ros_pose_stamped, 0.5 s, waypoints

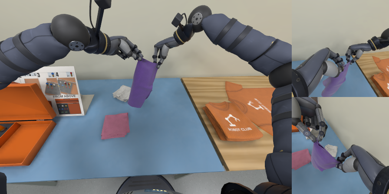R 577 -82 298, -19 24 -95, 77 64 1, 0, tips 15 38 126, 24 51 126, 8 52 126, -10 43 56, -22 42 51. L 522 3 359, 6 -74 -67, -100 -1 -8, 0, tips 16 -42 122, 23 -55 124, 6 -54 124, -10 -43 56, -22 -42 51. Base. Head -3 46. Camera 131 -4 532, 70 -4 -72, -5 -100 0
right_pose: {position: {x: 0.5766, y: -0.0821, z: 0.2977}, orientation: {x: -0.418, y: -0.895, z: -0.070, w: 0.141}}
right_gripper: {position: 0.0000}
right_thumb: {thumb_x: 0.0155, thumb_y: 0.0380, thumb_z: 0.1257}
right_index: {index_x: 0.0244, index_y: 0.0511, index_z: 0.1260}
right_middle: {middle_x: 0.0081, middle_y: 0.0522, middle_z: 0.1264}
right_ring: {ring_x: -0.0101, ring_y: 0.0433, ring_z: 0.0558}
right_little: {little_x: -0.0219, little_y: 0.0420, little_z: 0.0512}
left_pose: {position: {x: 0.5221, y: 0.0033, z: 0.3595}, orientation: {x: 0.636, y: -0.656, z: 0.313, w: 0.259}}
left_gripper: {position: 0.0000}
left_thumb: {thumb_x: 0.0160, thumb_y: -0.0421, thumb_z: 0.1220}
left_index: {index_x: 0.0232, index_y: -0.0548, index_z: 0.1244}
left_middle: {middle_x: 0.0061, middle_y: -0.0539, middle_z: 0.1241}
left_ring: {ring_x: -0.0098, ring_y: -0.0428, ring_z: 0.0561}
left_little: {little_x: -0.0218, little_y: -0.0418, little_z: 0.0510}
base: {forward: 0.0000, left: 0.0000, turn_left: 0.000}
head: {pan: -0.051, tilt: 0.800}

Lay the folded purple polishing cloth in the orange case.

right_pose: {position: {x: 0.6392, y: -0.0529, z: 0.3149}, orientation: {x: -0.369, y: -0.929, z: -0.001, w: -0.018}}
right_thumb: {thumb_x: 0.0163, thumb_y: 0.0585, thumb_z: 0.1181}
right_index: {index_x: 0.0210, index_y: 0.0403, index_z: 0.1218}
right_middle: {middle_x: 0.0059, middle_y: 0.0426, middle_z: 0.1210}
right_ring: {ring_x: -0.0102, ring_y: 0.0435, ring_z: 0.0556}
right_little: {little_x: -0.0215, little_y: 0.0420, little_z: 0.0512}
left_pose: {position: {x: 0.5556, y: 0.0293, z: 0.3293}, orientation: {x: 0.786, y: -0.423, z: 0.406, w: 0.196}}
left_thumb: {thumb_x: 0.0168, thumb_y: -0.0496, thumb_z: 0.1191}
left_index: {index_x: 0.0223, index_y: -0.0510, index_z: 0.1231}
left_middle: {middle_x: 0.0059, middle_y: -0.0502, middle_z: 0.1224}
left_ring: {ring_x: -0.0099, ring_y: -0.0430, ring_z: 0.0559}
left_little: {little_x: -0.0212, little_y: -0.0415, little_z: 0.0510}
